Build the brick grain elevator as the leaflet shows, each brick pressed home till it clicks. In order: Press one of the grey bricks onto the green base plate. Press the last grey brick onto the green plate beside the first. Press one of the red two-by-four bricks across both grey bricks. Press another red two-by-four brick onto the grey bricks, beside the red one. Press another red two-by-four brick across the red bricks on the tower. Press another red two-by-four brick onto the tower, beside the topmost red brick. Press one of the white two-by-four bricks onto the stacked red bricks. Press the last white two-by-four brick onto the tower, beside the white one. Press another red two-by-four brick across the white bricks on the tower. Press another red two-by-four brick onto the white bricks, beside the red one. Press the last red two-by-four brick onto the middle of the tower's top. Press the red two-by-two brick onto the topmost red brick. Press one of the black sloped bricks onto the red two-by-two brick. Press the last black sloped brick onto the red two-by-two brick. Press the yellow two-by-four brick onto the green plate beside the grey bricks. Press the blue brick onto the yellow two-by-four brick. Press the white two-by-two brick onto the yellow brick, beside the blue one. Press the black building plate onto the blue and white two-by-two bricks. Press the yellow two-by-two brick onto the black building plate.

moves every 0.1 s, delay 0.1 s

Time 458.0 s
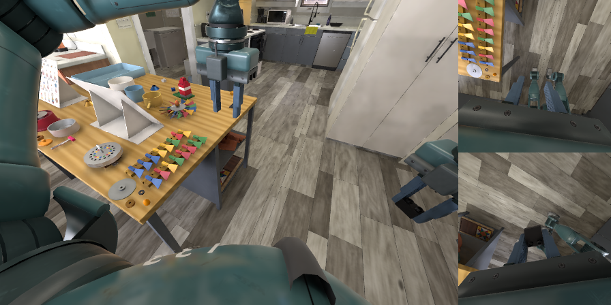C543 R590569288500600500521500402031e634528229 L501544336500600499588499452041e429500321 E520544

B506496502
B510494503
B513493504
B516491506
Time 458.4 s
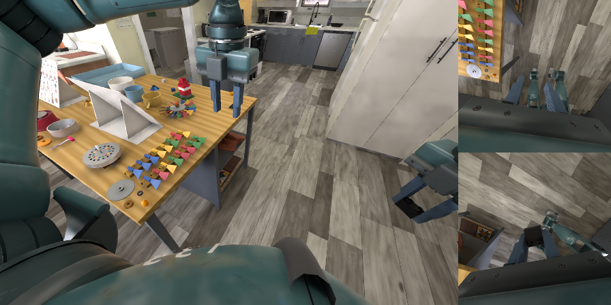C543 R590569288500600500521500402031e635528229 L501544336500600500588499452041e429500321 E520544

B519490507
B522488507
B525486508
B528484509
